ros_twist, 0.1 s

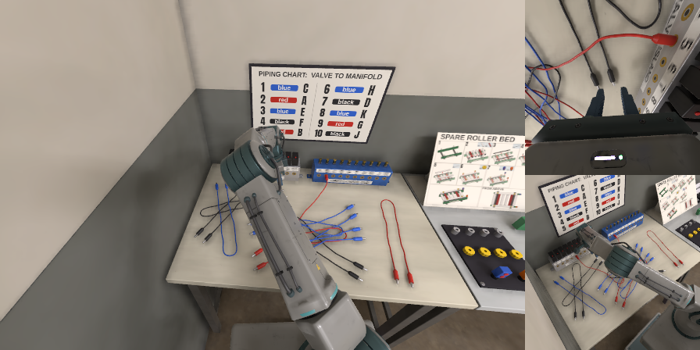R 685 61 74, 2 -20 -98, 99 11 0, 30. Base. Camera 7 148 707, 75 -2 -66, -2 -100 0

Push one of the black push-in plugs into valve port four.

twist: {linear: {x: -0.011, y: 0.032, z: -0.121}, angular: {x: -0.02, y: 0.00, z: 0.50}}
gripper: {position: 0.026}
cmd_vel: {linear: {x: 0.000, y: 0.000}, angular: {z: 0.00}}
